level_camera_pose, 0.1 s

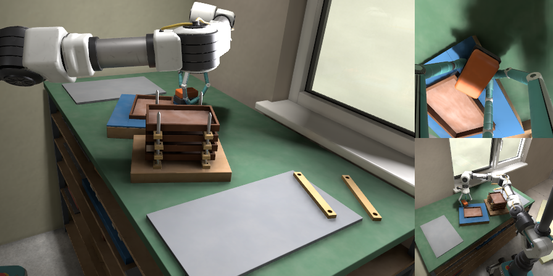R -34 434 1168, -10 99 3, 57 9 -82, 36, tips 0 -42 199, 5 15 194, -4 15 194. Base. Camera 1290, 4 44 90, 100 -8 0
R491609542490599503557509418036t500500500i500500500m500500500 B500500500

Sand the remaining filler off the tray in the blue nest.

R494608543489599503557509418021t500534491i486480491m513480491 B500500501
